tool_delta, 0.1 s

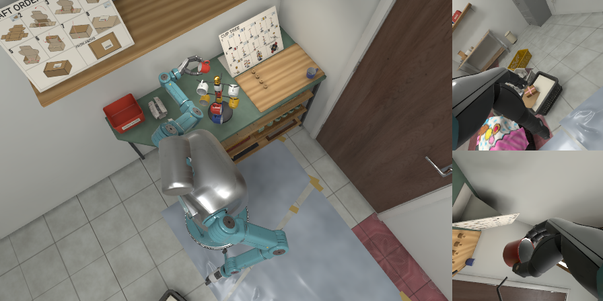R -196 1529 1107, 97 26 0, 8 -32 95, 51, tips 16 13 124, 24 80 125, 6 78 125. L -113 1852 -11, 0 100 0, 84 0 54, 96, tips 15 12 123, 21 -106 124, 4 -106 125. Base. Camera 2586, -3 93 36, 100 3 0

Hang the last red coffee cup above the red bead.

R496505552513490509485t500517498i499491499m499492499 L500500500i500500500m500500500 B500500500
